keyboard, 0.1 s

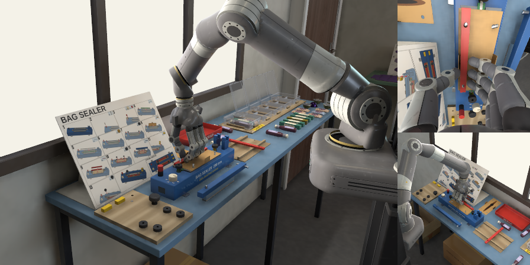R -28 521 1227, 6 100 -4, 82 -7 -57, 16, tips 0 -20 176, 30 19 178, 0 19 178, -30 20 178. Base. Camera 595, 1 34 94, 100 -3 0

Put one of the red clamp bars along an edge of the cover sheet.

> z6
